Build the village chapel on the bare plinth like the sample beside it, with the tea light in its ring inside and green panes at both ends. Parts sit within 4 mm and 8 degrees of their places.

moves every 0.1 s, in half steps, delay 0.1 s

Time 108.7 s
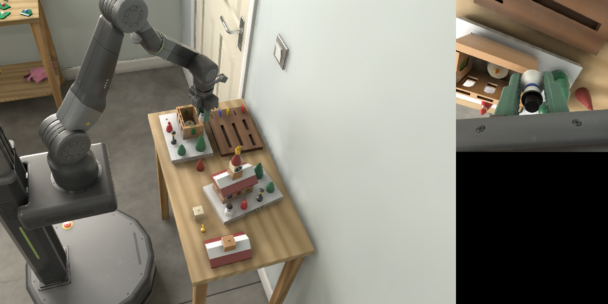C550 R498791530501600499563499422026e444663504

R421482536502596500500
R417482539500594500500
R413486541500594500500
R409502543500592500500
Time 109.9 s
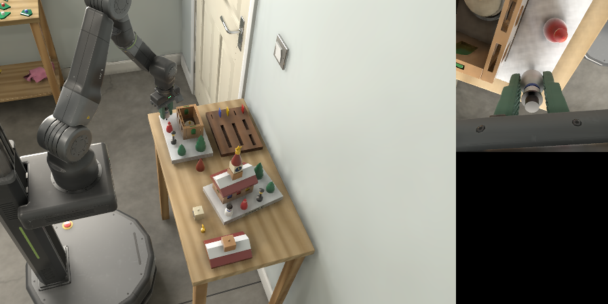C550 R464808547500600500431500428026e431667522

hold
hold
R500498496
hold
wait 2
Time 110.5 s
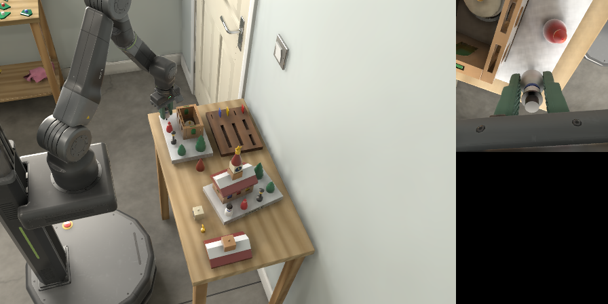C550 R464808547500600500431500428026e431667522

R500504496
R500508494
R500508496
R500506498
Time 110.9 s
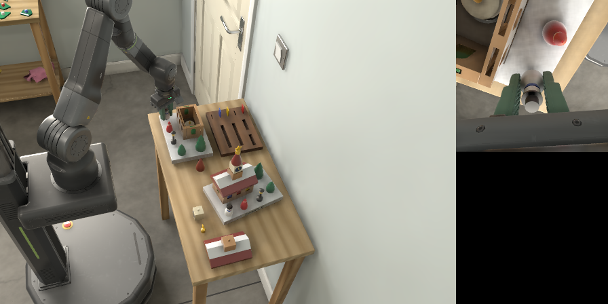C550 R464809546500600500431500428026e431668523

R500506498
R500508498
R498510498
R498512498
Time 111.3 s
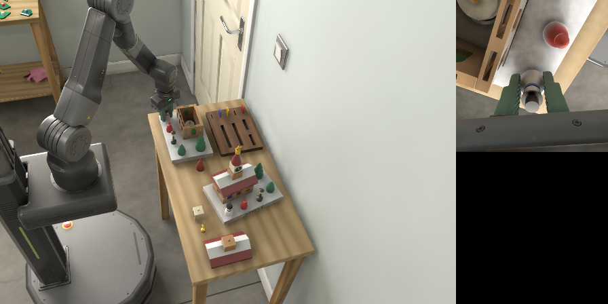C550 R464811546500600499431500428026e432669524

hold
hold
R500498498
hold
R500500498502500500513
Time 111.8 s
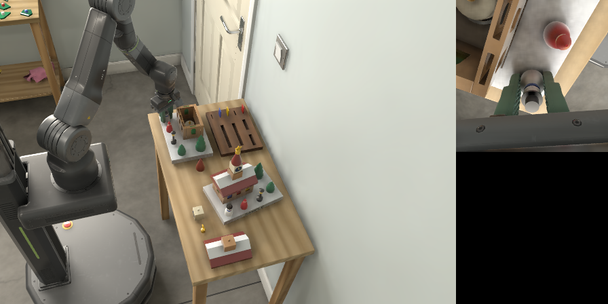C550 R464813547500600500431500428026e433670525

hold
R500498496500500500500
hold
hold
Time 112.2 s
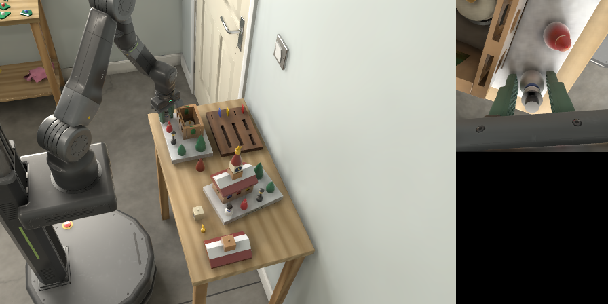C550 R464813546500600500431500428039e433670525

hold
R498494498
R498470498
R500440498
R500408498
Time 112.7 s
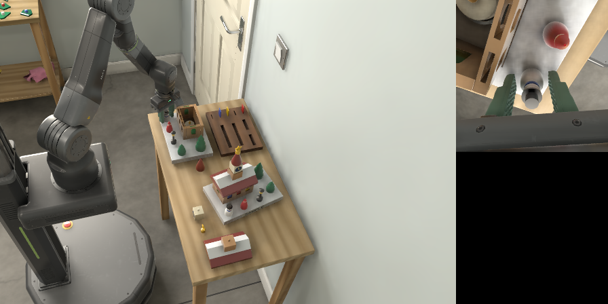C550 R464808546500600500431500428039e430665520

R500390500500500500477
R508390499500506500500
R522404502500512500500
R553444508500516500500
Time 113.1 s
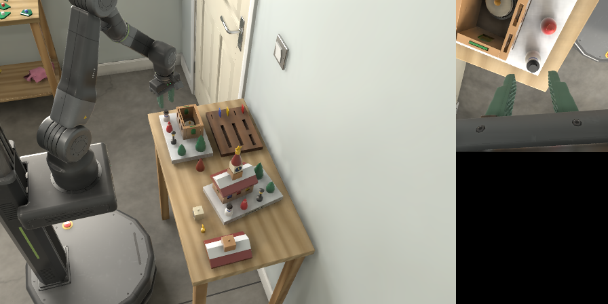C550 R465788547500600500430500429035e423656508

R583486514500520500500
R602524518498528500500
R606548520500534500500
R606558520500534500500
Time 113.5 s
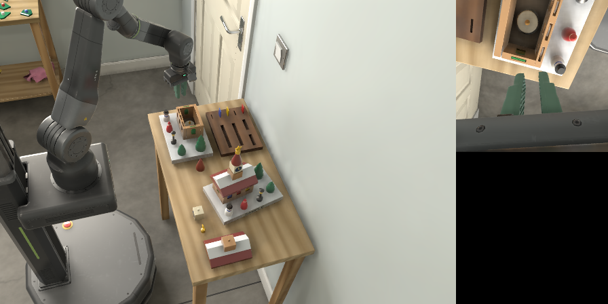C550 R484785550500600500417500444016e435662511

R608558518500532500500
R604556518500530498500
R598552517502526498500
R577542514502518498500
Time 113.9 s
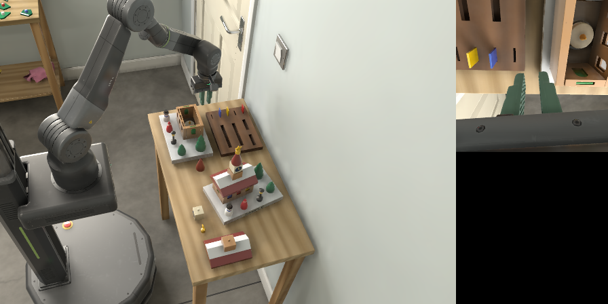C550 R507797555499600499406499465016e452677520

R555530510500510498500
R528514504
hold
hold
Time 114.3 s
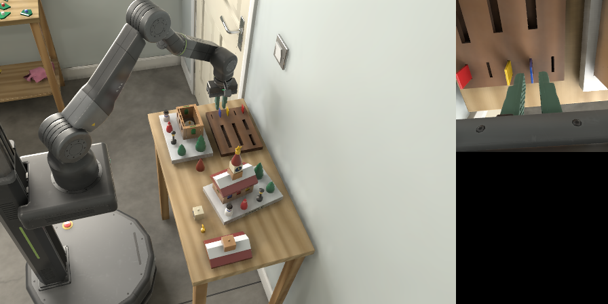C550 R518803557500600499404499472016e457683522

hold
R498508498502502500500
R496518498
R496520498
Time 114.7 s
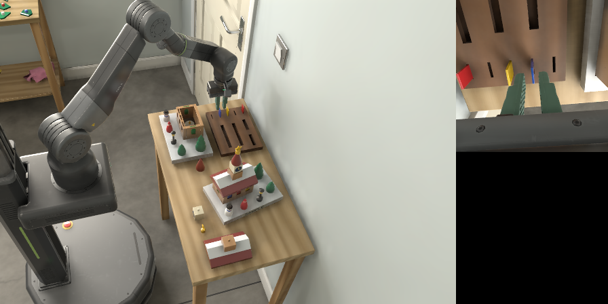C550 R518804557500600500404500472016e458684522

R498516498
R500508498
hold
R498498498
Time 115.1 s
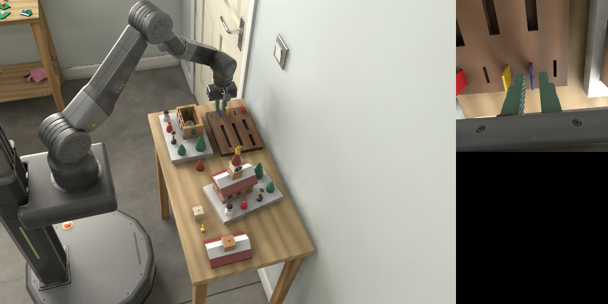C550 R517807557500600500404500472016e459685523

R498498498500500500496
hold
R500498498500500500496
hold
R498498498500500500497
hold
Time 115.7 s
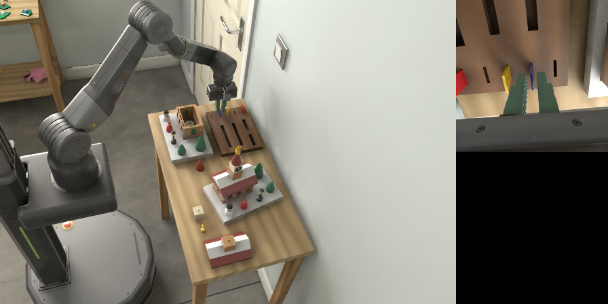C550 R517807557500600500404500472012e459686523

R498498498500500500497
R500498498500500500497
hold
R500498498500500500497
hold
